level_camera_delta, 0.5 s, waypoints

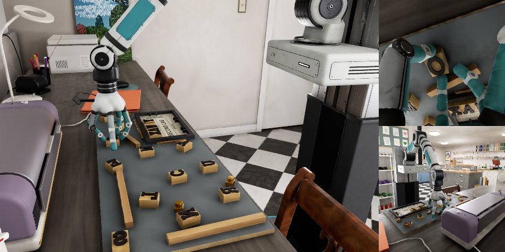R -247 396 894, 0 100 0, 82 0 57, 41, tips 0 -28 147, 111 -36 131, 16 22 146, -18 25 147, -109 -36 133. Base. Camera 436, 0 37 93, 100 -1 0

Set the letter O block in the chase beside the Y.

R500475500499500500484t500503499i498501502m499499500r501497499l499500499
